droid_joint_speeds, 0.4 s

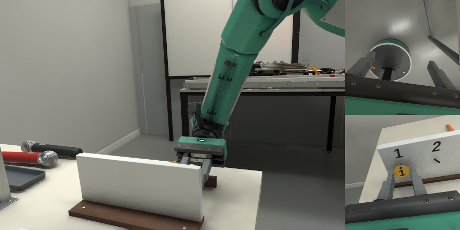R joints 109 12 136 109 121 100 -158, 552 -468 67, 81 48 -34, 51 -86 0, 34. L joints 89 7 -77 97 -89 103 -90, 494 -83 196, 0 0 -100, 0 -100 0, 110. Torso joints 564. Base. Camera 861 -97 322, -58 -78 -23, -79 61 -6

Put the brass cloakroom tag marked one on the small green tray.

[0.05, 0.00, -0.06, 0.05, -0.05, 0.04, 0.01, 0.73, 0.00, 0.00, 0.00, 0.00, 0.00, 0.00, 0.00, 0.00, 0.000, 0.000, 0.000, 0.000]
